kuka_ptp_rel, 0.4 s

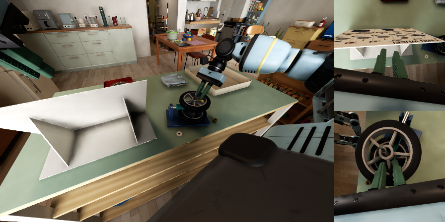R joints -18 102 49 93 130 -84 97, 456 -424 124, -3 54 -84, 100 6 0, 15. L joints 154 25 -83 99 -81 84 50, 506 25 343, 46 -25 -85, -48 -87 0, 15. Torso joints 344. Base. Camera 202 -49 429, 59 -43 -68, -59 -81 0

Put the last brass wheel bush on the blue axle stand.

R: PTP_REL {A1 0.80, A2 0.14, A3 0.32, A4 -0.35, A5 0.50, A6 -1.04, A7 0.20}
